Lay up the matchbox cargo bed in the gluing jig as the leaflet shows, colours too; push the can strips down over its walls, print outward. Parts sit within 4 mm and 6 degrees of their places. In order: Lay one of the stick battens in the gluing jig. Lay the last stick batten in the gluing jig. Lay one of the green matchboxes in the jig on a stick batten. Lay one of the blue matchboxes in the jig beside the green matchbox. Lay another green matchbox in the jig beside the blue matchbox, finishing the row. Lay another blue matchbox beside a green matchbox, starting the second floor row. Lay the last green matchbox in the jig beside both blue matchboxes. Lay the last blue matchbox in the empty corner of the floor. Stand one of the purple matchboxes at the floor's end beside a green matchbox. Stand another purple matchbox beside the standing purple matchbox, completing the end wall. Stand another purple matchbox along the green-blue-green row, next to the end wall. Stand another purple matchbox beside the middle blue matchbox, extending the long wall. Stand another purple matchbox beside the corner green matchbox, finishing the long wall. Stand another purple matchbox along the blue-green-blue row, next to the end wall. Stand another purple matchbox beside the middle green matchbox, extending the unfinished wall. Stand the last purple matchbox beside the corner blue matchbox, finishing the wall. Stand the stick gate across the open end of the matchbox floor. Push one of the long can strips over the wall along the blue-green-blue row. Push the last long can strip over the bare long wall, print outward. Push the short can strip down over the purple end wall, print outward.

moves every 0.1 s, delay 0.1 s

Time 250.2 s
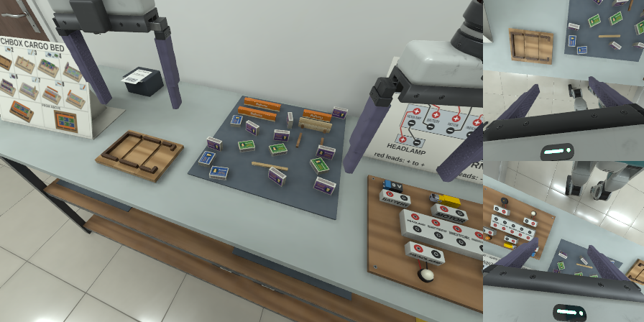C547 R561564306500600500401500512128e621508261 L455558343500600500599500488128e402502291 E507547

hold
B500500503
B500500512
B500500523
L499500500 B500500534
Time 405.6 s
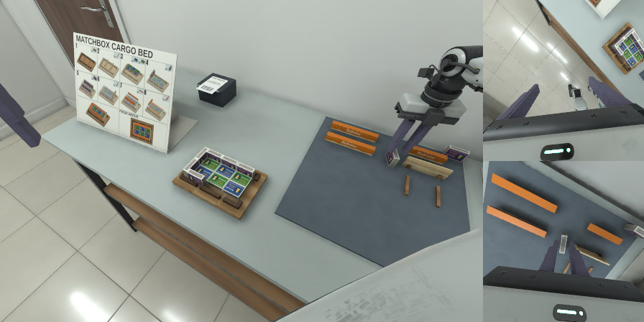C548 R620619368500600500597500477027e623541294 L408558307500600500593500537128e385502236 E478548

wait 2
R499505500
R499511500
R499513500
R500512500
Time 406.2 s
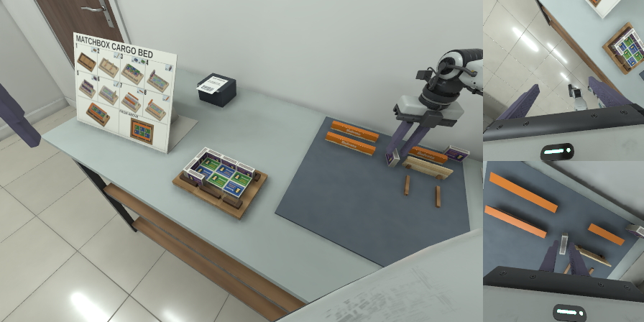C548 R620621368500600500597500477027e623541294 L408558307500600500593500537128e385502236 E478548

R500507499
R500502500
hold
R500500500500500500485
hold
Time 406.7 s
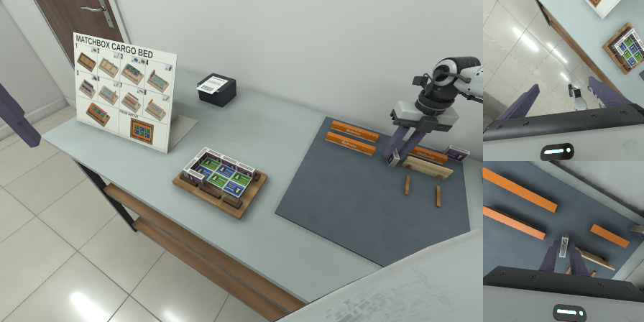C548 R620625368500600500597500477027e623542294 L408558307500600500593500537128e385502236 E478548

hold
hold
hold
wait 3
R500491500
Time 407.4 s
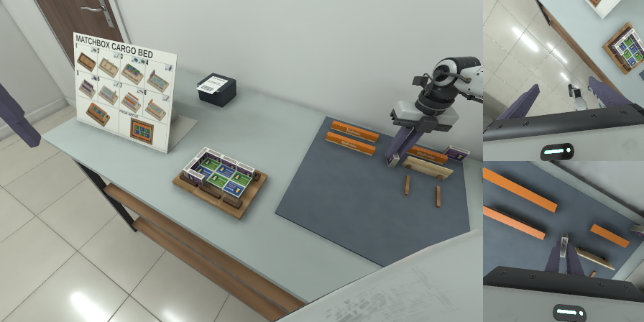C548 R620625368500600500597500477014e623542294 L408558307500600500593500537128e385502236 E478548

R500480500
R499469500
R494464499
R480471495500496500500
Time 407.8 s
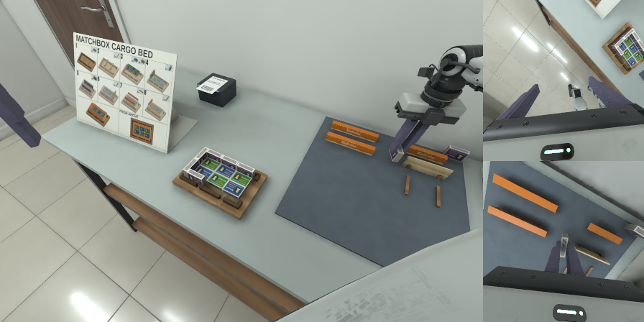C548 R619617368500600500597500477014e624540293 L408558307500600500593500537128e385502236 E478548

R464482492500491500500
R454492490499488500500e501496500
R450498488499486500500e498497503
R448500488500486501500
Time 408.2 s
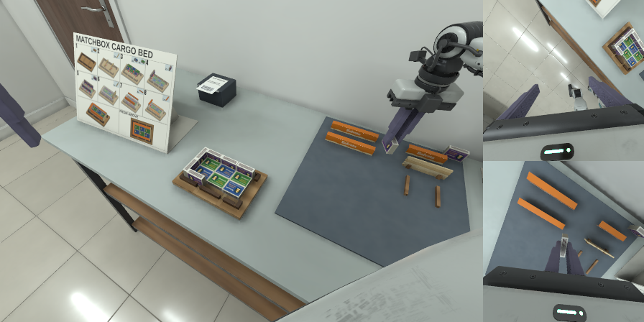C548 R606608365501600500599500488014e625538292 L408558307500600500593500537128e385502236 E478548

R449501488499486501500
R449501488499486500500
R448500489500486500500
R448500489500486501500
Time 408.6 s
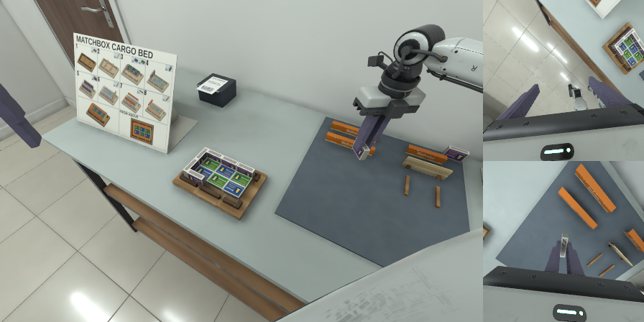C548 R583608360501600500599499510014e622539296 L408558307500600500593500537128e385502236 E478548

R449500488499486501500
R449500488499487501500e481502520
R449500488500487500500e480501520
R449500488500486500500e477501521
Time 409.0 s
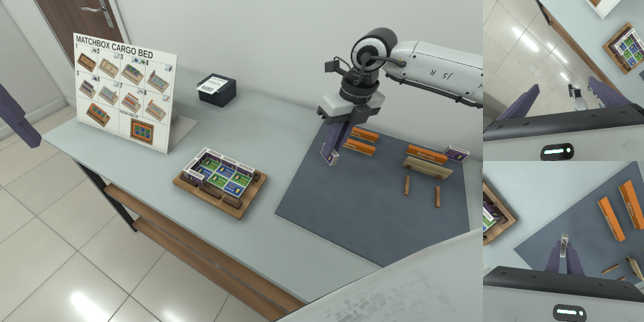C548 R560608355500600500595500531014e615541304 L408558307500600500593500537128e385502236 E478548

R449500488500486501500e474504521
R449500489500486501500
R449500488500486500500
R449500488500486500500
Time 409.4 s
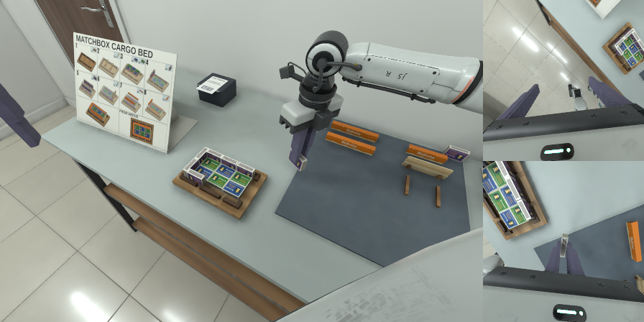C548 R540608350500600500588500548014e603542313 L408558307500600500593500537128e385502236 E478548

R448500489499486501500
R449500489499487501500
R449500488500487501500
R449500488501486500500
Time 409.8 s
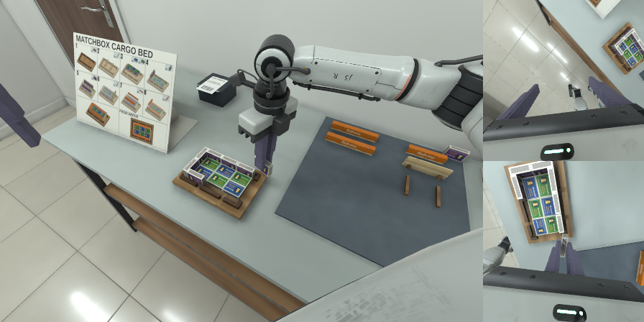C548 R514608344500600499573500568014e585544322 L408558307500600500593500537128e385502236 E478548

R450500489501486500500
R452500489500487501500
R456501490500488501500
R470506493500492501500
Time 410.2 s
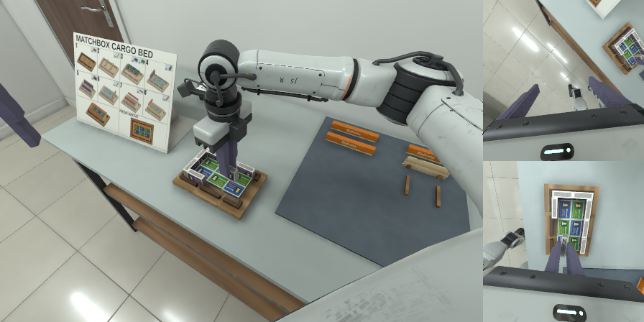C548 R494608340501600500560500580014e565544326 L408558307500600500593500537128e385502236 E478548

R485510497
R495508499500499501500
hold
hold
